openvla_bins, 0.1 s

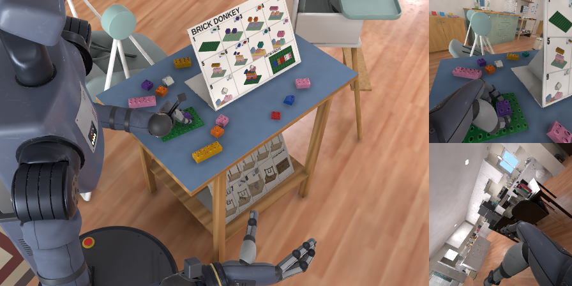R 125 163 879, 51 -71 49, 86 41 -29, 96, tips 15 -12 123, 21 106 124, 4 106 125, -13 107 122, -28 104 102. L -103 -90 1623, 56 21 80, 56 62 -55, 20, tips 16 -22 124, 17 -69 126, 6 -45 63, -10 -42 56, -22 -42 51. Base. Camera 1936, -1 -64 -77

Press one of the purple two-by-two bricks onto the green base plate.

128 128 128 128 128 128 255 128 128 128 128 128 128 128 128 128 128 128 128 128 128 128 128 128 127 128 128 128 71 128 124 128 128 132 128 128 128 129 128 129 128 128 128 128 128 128 128
